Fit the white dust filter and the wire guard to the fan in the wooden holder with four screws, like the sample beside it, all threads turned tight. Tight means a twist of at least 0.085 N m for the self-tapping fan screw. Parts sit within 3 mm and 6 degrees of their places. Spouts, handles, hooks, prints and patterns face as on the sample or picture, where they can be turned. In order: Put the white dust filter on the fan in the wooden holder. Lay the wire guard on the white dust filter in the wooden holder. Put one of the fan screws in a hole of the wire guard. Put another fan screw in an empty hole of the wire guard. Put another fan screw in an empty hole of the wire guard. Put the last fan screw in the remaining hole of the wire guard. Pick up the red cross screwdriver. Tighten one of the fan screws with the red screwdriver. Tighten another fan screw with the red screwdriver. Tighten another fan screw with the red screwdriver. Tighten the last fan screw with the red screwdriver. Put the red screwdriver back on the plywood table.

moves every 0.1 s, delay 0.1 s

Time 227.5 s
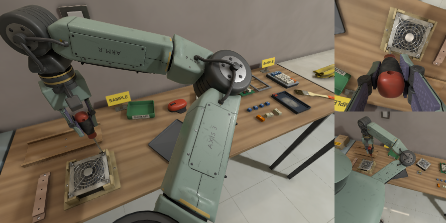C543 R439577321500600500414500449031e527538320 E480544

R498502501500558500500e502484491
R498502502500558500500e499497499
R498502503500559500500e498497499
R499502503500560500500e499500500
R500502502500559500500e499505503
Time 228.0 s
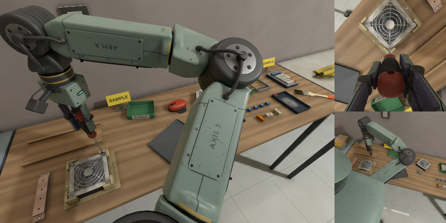C543 R438577322500600500416500554031e527533318 E480544

R500502502500559500500e500505503
R501502502500558500500e501500499
R501502502500559500500e501500499
R502502502500560500500e501503501
R502502502500559500500e502500499
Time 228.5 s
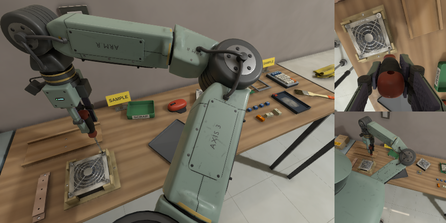C543 R439577323500600500512500599031e527534318 E480544

R502502501500559500500e502498498
R502502500500559499500e501501500
R502502500500558499500e501501500
R502502500500559500500e503497497
R502502499500559500500e503497497
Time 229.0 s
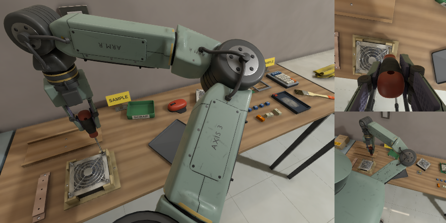C543 R440577323500600500595500532031e529533317 E480544

R502502498500559499500e501502500
R501502498500560499500e501500499
R501502498500557500500e501499499
R501502498500553500500e502504502
R500502499500546500500e500501501
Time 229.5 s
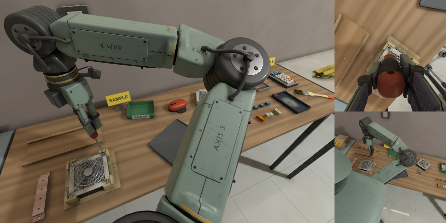C543 R441578322500600500572500431031e529533316 E480544

R500498500
R500494500500499500500
R500494501500472500500
R500497502500451500500e495518512
R499500503500442500500
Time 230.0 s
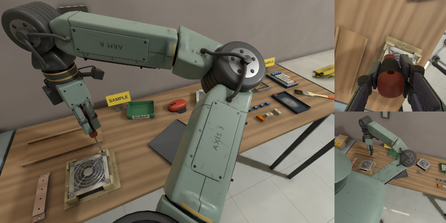C543 R441576322500600500585500447031e528537319 E480544

R498500502500442500500e493520512
R498500502500441500500e495509506
R498500501500441500500e498499500
R498500501501441500500e499495498
R498500500501441500500e498498500
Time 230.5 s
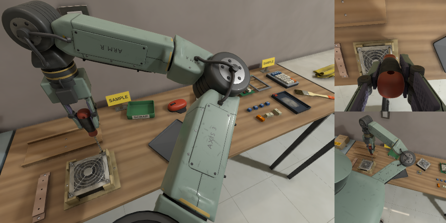C543 R439576323500600500585500553031e526541322 E480544

R498499500500442500500e498501502
R498499500500442500500e498498500
R498500499500440500500e499499500
R498500498500440500500e498503502
R498500498500442500500e498501501
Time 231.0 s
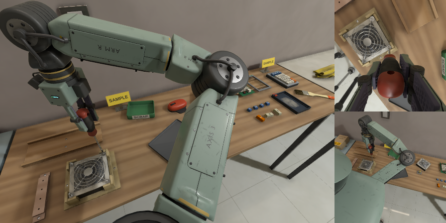C543 R438576323500600500490500600031e525541322 E480544

R499500498500440500500e498501501
R500499497500441500500e499501501
R500500497500440500500e500498499
R500500498500440499500e500498499
R501500498500442499500e500502501
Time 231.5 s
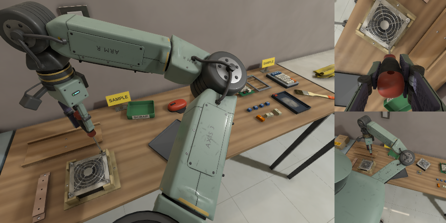C543 R438576321500600500406500533031e524541322 E480544

R502500498499442500500e502500499
R502500499499441500500e503498498
R502499499500445500500e501501500
R502499499500454500500e503497498
R501500500500471500500e503494496
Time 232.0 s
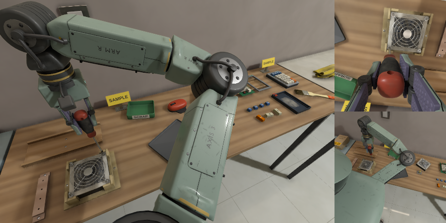C543 R439576320500600500423500436031e526541322 E480544

hold
hold
R500499500
R500500500
R500504500500504500500
R500508500500512500500
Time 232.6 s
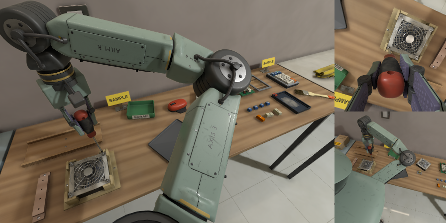C543 R439576321500600500428500430031e526540321 E480544

R499505500500532500500
R498502500500550500500
R498502501500558500500e502483491
R498502502500559500500e500495498
R499502502500558500500e499502502
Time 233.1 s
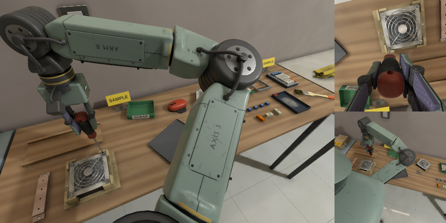C543 R438578321500600500400500501031e527533318 E480544

R499502502500559500500e499501501
R500502502500558500500e500502501
R500502503500558500500e500503501
R501502503500560500500e501500499
R501502502500560500500e501499499
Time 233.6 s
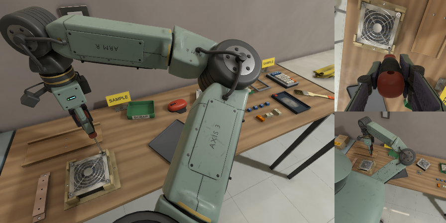C543 R438578322500600500458500591031e527534318 E480544

R501502501501558500500e501501500
R502502501500560500500e501500499
R502502501500559500500e502499498
R502502501500560500500e502502500
R502502500500558500500e502502500
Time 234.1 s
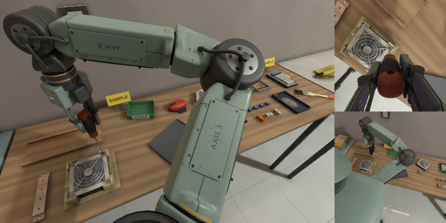C543 R439578323500600500563500578031e528533317 E480544

R502502500500560500500e502498498
R502502499500560500500e502500499
R502502498500560500500e502502500
R501502498500560500500e502498498
R501502498500559500500e501498498
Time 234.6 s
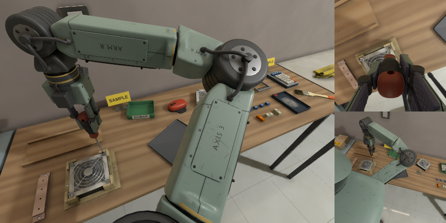C543 R440578322500600500597500476031e529533316 E480544

R500502498500553500500e500504502
R500501499500544500500e500501501
R500498499
R500494500500499500500
R500494501500472500500
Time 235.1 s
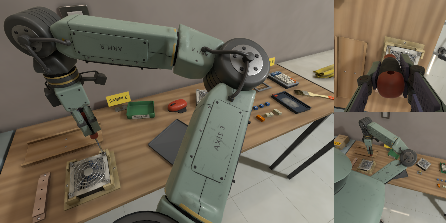C543 R441577321500600500558500419031e529533316 E480544

R499497502500451500500e495519512
R499500503500443500500
R499500502500441500500e493521512
R499499502500441500500e495511507
R498500501500440499500e496500502
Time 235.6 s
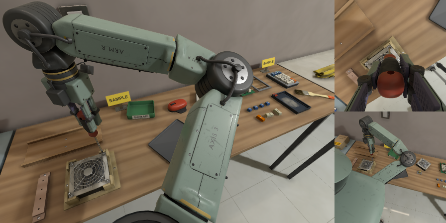C543 R440576323500600500600500500031e526542322 E480544

R498500501500441500500e499494498
R498500500500441500500e500497499
R498499500500442500500e498500501
R497500499500441500500e498500501
R497500499500441500500e498502502
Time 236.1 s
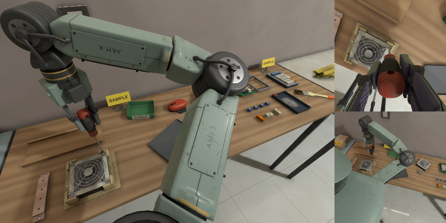C543 R439576323500600500544500590031e525541322 E480544

R498500498500441500500e498501501
R499500498500442500500e500498499
R499500498500441500500e500499500
R500499498499441500500e499501501
R500500498499441500500e501498499
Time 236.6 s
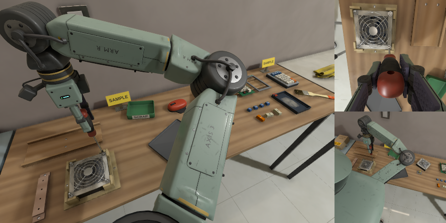C543 R438576322500600500439500579031e524542323 E480544

R500500498500440500500e501498499
R501499497500441500500e500501500
R502499498500442500500e501500499
R502500499500441500500e503498498
R502500499500446500500e501501500
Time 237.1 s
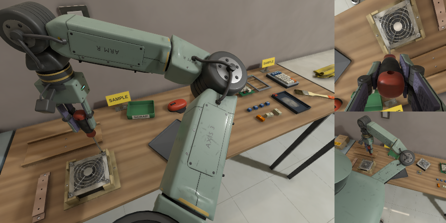C543 R439576321500600500402500478031e525541322 E480544

R502500499500453500500e502498498
R501500500500472500500e503494496
hold
hold
R500499500500500500500
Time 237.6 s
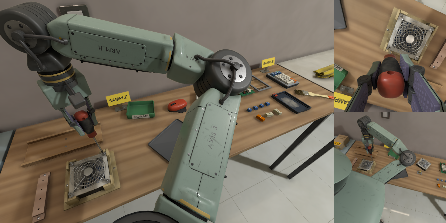C543 R439576321500600500429500430031e526540321 E480544

R500500500
R500504500500505500500
R500508500500513500500
R499505500500531500500
R498502500500549500500
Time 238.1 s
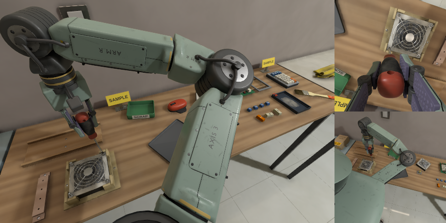C543 R439578321500600500414500450031e527537320 E480544

R498502501500556500500e501484492
R498502502500558500500e499498500
R499502502500559500500e499503502
R499502502500559500500e500499499
R500502503500559500500e500500500
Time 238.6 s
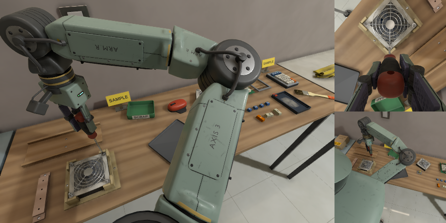C543 R438578321500600500415500553031e527533318 E480544

R500502503500561500500e500502501
R501502503500560500500e501499499
R501502502500559500500e502500499
R502502502500559500500e501502500
R502502501500560500500e502500499
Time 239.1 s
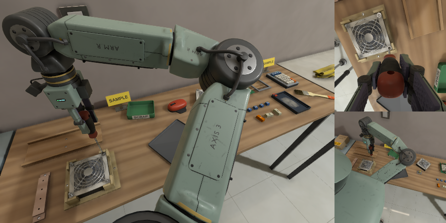C543 R439578323500600500511500599031e527534318 E480544

R502502501500560499500e503498498
R502502500500559499500e501501500
R503502500500560499500e502502500
R503502499500559500500e502499498
R502502499500559500500e502500499
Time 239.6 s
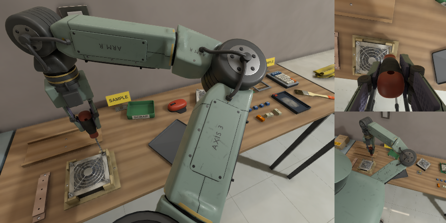C543 R440578323499600500594500533031e529533317 E480544

R502502499500560499500e501501500
R501502498500558499500e501497498
R501502498500559500500e501501500
R501502498500553500500e500507504
R500501499500543500500e500500500
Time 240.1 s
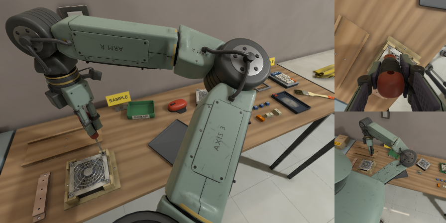C543 R440578322500600500572501431031e529534317 E480544

R500497499500523500500
R500494500500500500500
R500494501500472500500
R500497502500451500500
R499500503500442499500e493522514
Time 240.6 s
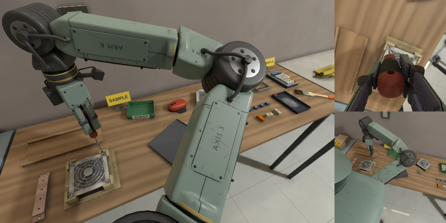C543 R441576322500600500585501447031e528537319 E480544

R499500502500442499500e493517511
R498499501500441500500e495510507
R498500501500441500500e498500501
R498500501500441500500e499497499
R498500501500442500500e498501501
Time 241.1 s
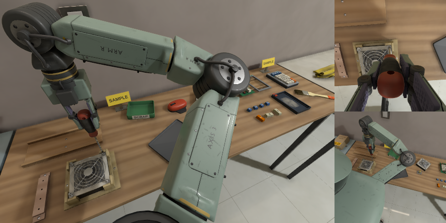C543 R440576323500600500585500553031e526541322 E480544

R498500500500441500500e498500501
R497500499500440500500e499498500
R498500499500442500500e498500501
R498500499500440500500e498500501
R498500498500441500500e500497499
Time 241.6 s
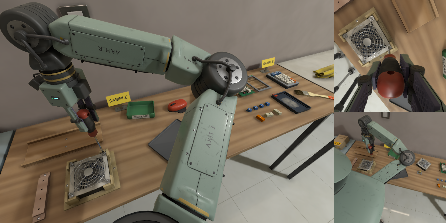C543 R438577323500600500489500599031e525542322 E480544

R499499497500442500500e500498499
R500499497500441500500e499502501
R500500498499440500500e499502501
R501500498500442500500e499503501
R501500498500442500500e500501500
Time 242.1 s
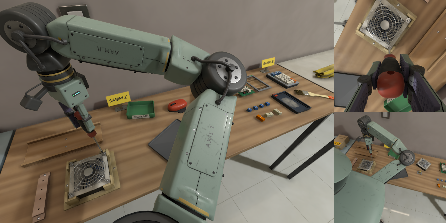C543 R438576321500600500406500534031e525542323 E480544

R501500498500440500500e501498499
R502499499500441500500e501500500
R502499499500447500500e502500499
R502500499500452500500e501499499
R501500500500471500500
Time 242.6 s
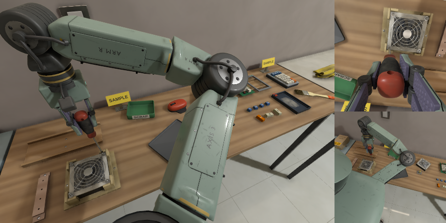C543 R439576320500600500423500436031e525542322 E480544

hold
R500500500
hold
hold
R500504500500504500500e502496497
R500507500500511500500
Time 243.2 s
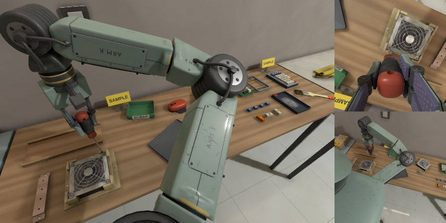C543 R439577321500600500427500432031e526542322 E480544

R500505500500525500500
R499502500500538500500
R499502501500547500500
R499502501500552500500e501487493
R499502502500555500500e499499500
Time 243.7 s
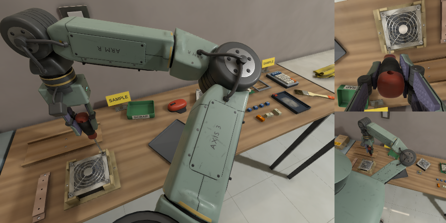C543 R439578321500600500400500499031e528534318 E480544

R499502502500554500500e498498499
R499502503500554500500e499499500
R500502503500556500500e499503502
R500502503500554500500e500500500
R501502502500554500500e500500500
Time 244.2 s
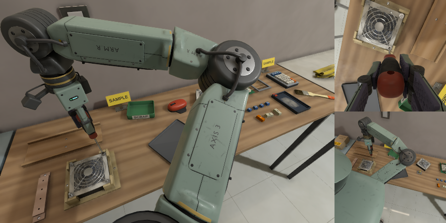C543 R438578322500600500447500585031e527534318 E480544

R501502502500548500500e501500499
R501502502500540499500e500504502
R501502502500532499500e500502501
R501502501500526500500
R502502501500524500500e502496497
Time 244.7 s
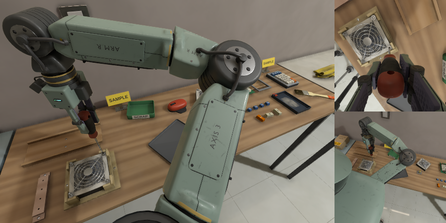C543 R439578323500600500516500599031e528533317 E480544

R501502500500524499500e500503502
R501502500500524499500e500502501
R501502500500524499500
R502502500500524500500e500504502
R502502500500524500500e500507504
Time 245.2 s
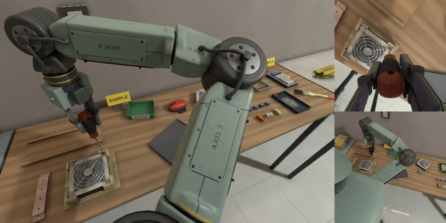C543 R439578323499600500559500581031e528534317 E480544

R501501501500523499500
R501501500500523499500e500499499
R501501500500524499500e500506503
R501501500500523500500
R501501500500524500500e501497498
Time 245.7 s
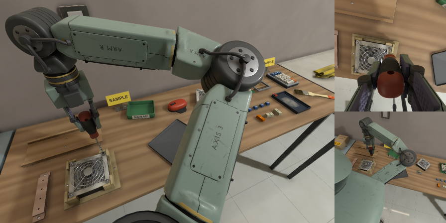C543 R440578323500600500588500548031e529534317 E480544

R501501500500524499500e499504503
R501501500500523499500
R502501500500524500500e501496497
R502501499500524500500e501503501
R499499500500494500500e499500501
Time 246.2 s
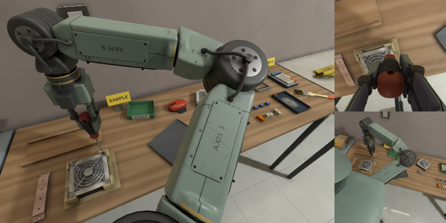C543 R440578323499600500600501504031e529535317 E480544

hold
hold
R500500500
hold
R500500500500501500500
R501501500500504500500
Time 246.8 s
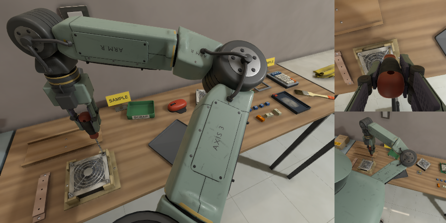C543 R440578322500600500598500518031e529534317 E480544

R502502501499507499500
R502503501499509499500e499502501
R501503500500508499500
hold
Re499503502
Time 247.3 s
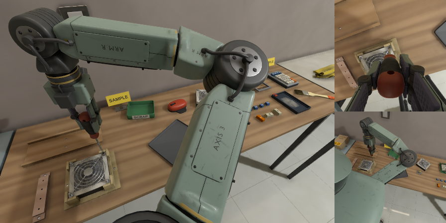C543 R440578323499600500600501506031e529534317 E480544

hold
hold
R501503500500504499500
R501503500500507499500
R501503500500505499500
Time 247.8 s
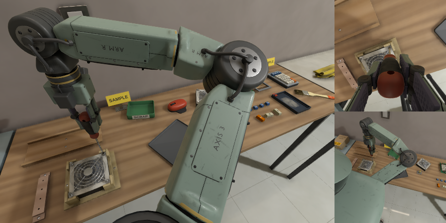C543 R440578323499600500600501501031e530534317 E480544

hold
hold
R501503500500497499500
R501501500500494499500
R501492500500495499500
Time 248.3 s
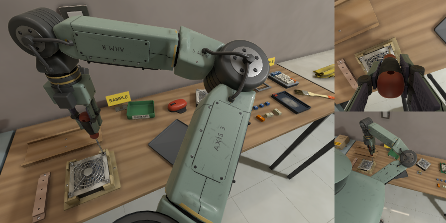C543 R440578323499600500600501504031e530534317 E480544

R500482500500495499500
R498482496500484499500
R496488491500469500500
R495494488500457500500
R494498486499452500500
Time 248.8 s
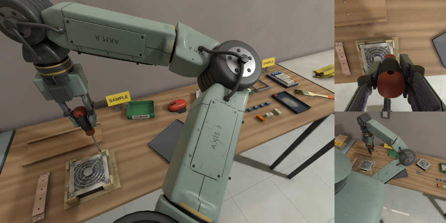C543 R439571319500600500588500547031e526536319 E480544

R494499485499449500500e489511510
R494499485500448500500e491504506
R494498484500447500500e492499503
R494499485500448500500e492498502
R494499485500448500500e491502504
